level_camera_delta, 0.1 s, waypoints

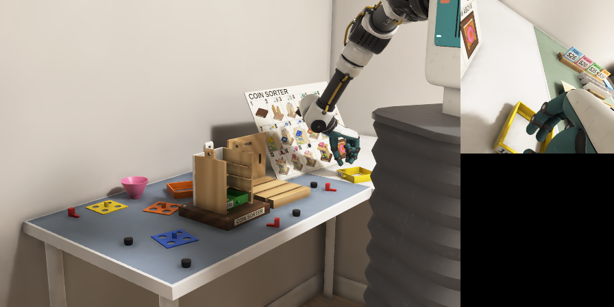R 358 456 1721, 15 99 6, 89 -16 42, 16, tips 15 31 125, 24 63 126, 6 62 126, -10 40 66, -21 39 59. Base. Camera 516, 0 24 97, 100 1 0

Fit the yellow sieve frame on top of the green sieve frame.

R500500500500500500499t499501500i500499500m500500500r500500500l500500500 B500500501
